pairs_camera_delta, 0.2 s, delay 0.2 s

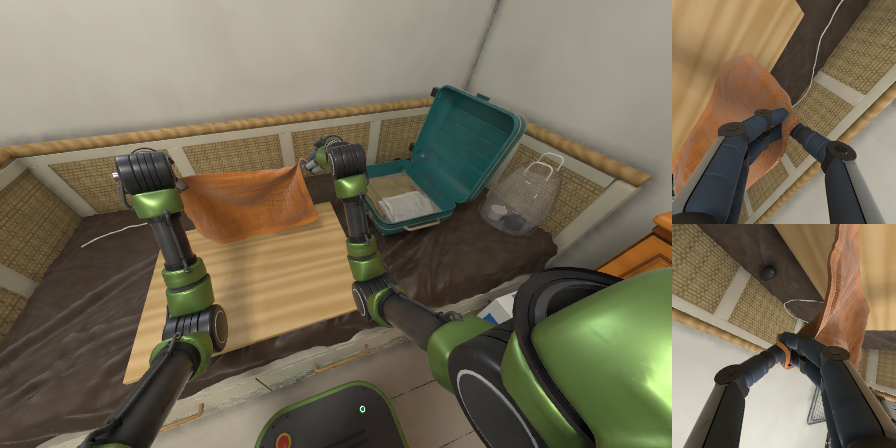R -89 -196 718, -61 5 79, -33 89 -32, 0, tips 0 -4 144, 12 4 146, -12 7 147. L -451 -112 635, -22 16 96, -67 -74 -2, 0, tips 0 8 145, 12 -4 146, -12 -6 148. Base. Head -18 46. Camera 722, 0 -69 -72

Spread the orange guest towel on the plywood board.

R: position x=-22 y=-5 z=+40 rotation rx=+0.2 ry=-1.0 rz=-0.9 thumb thumb_x=+0 thumb_y=+27 thumb_z=-17 index index_x=+0 index_y=-23 index_z=-13 middle middle_x=+0 middle_y=-25 middle_z=-14 | L: position x=-25 y=-5 z=+38 rotation rx=+0.3 ry=-0.4 rz=+0.9 thumb thumb_x=+0 thumb_y=-29 thumb_z=-18 index index_x=+0 index_y=+21 index_z=-12 middle middle_x=+0 middle_y=+27 middle_z=-15 | base forward=+0 left=+0 turn_left=+0.0
